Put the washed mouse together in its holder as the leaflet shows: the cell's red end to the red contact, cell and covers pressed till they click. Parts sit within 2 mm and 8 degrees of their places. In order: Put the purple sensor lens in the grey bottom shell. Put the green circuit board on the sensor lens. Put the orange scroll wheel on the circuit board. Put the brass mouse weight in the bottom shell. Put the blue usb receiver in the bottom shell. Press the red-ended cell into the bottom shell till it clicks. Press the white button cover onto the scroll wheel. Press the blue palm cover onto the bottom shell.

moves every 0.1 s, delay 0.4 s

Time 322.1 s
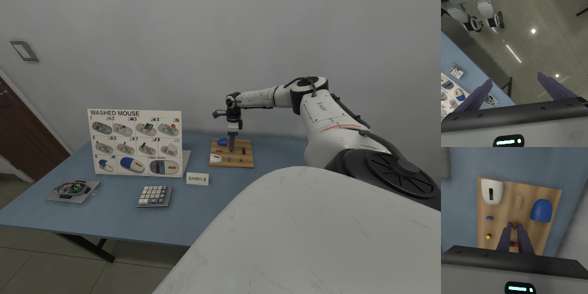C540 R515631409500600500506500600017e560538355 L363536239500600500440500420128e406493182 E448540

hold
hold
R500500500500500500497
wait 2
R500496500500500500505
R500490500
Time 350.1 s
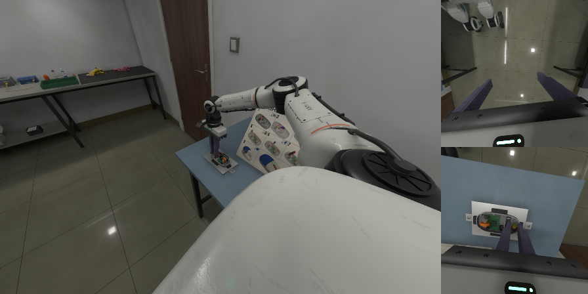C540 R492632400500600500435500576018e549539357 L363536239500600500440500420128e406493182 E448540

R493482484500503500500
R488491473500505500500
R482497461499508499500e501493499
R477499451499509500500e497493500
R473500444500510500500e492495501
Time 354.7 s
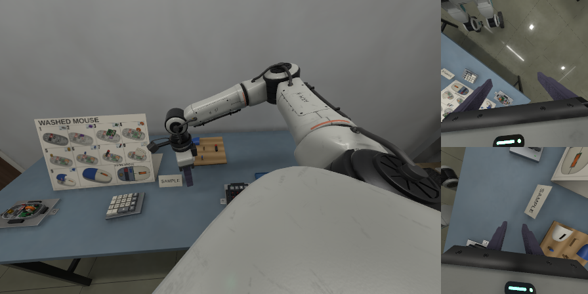C540 R468622348499600500465500594042e540531357 L363536239500600500440500420128e406493182 E448540

hold
R500500502
R501500507500501500500
R504500517500503500500
R506500528500505500500
R509500542500508500500
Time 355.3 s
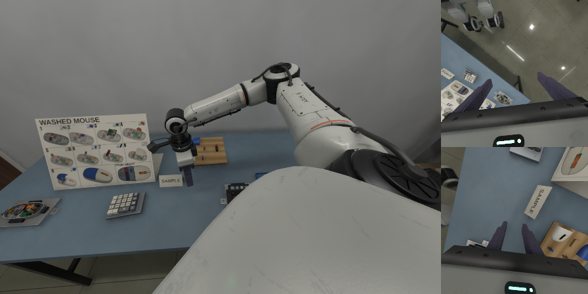C540 R469622348499600500465500594042e540531357 L363536239500600500440500420128e406493182 E448540

R511500553500510500500
R512501558500510500500
R512502556500510500500
R510507546501508500500
R507511534501506500500e492502500
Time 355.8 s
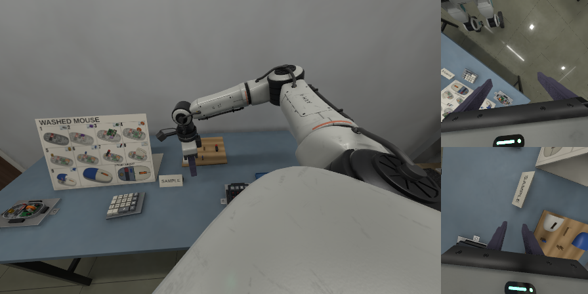C540 R472622367500600500477500597042e544533357 L363536239500600500440500420128e406493182 E448540

R503509521501504500500e493502500
R501505510e496501500
R501503503e500502500
R500501501e501502500
R500501500
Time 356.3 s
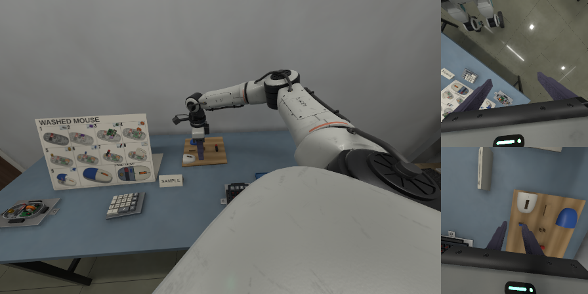C540 R477625389499600499491501600042e541535357 L363536239500600500440500420128e406493182 E448540

hold
hold
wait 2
R500501501500500500482
R500502502
R499504505
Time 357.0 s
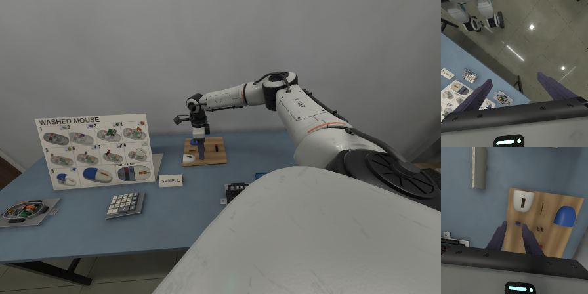C540 R477626390499600500491500600042e541536357 L363536239500600500440500420128e406493182 E448540

R499506507500499500500
R500508506
R500509504
R500507502
R500505500
R500505500
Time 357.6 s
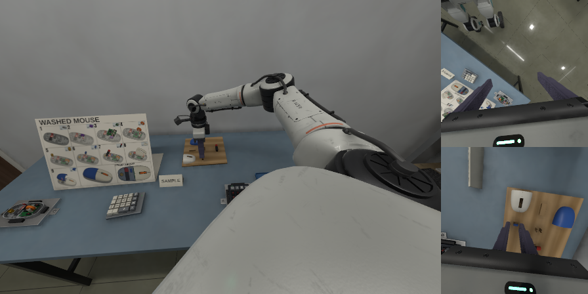C540 R477629392500600500490500599024e539537357 L363536239500600500440500420128e406493182 E448540

R500505500
R500503500
hold
R500500500500500500487
hold
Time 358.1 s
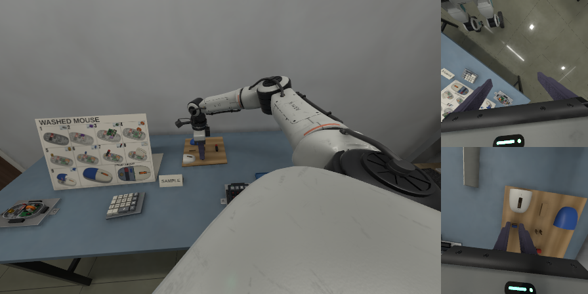C540 R477632393500600500490500599024e538539357 L363536239500600500440500420128e406493182 E448540

hold
hold
R500500500500500500496
R500500500500500500496
R500500500500500500505
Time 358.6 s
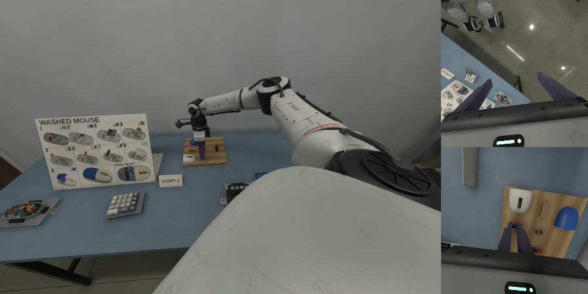C540 R477632393500600500490500599014e538539357 L363536239500600500440500420128e406493182 E448540

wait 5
R500496500
R500490500
R500479500
R500471499
R499472494500501500500
R498478486500503499500
R495488474500506499500
R493496463500510500500e507491499
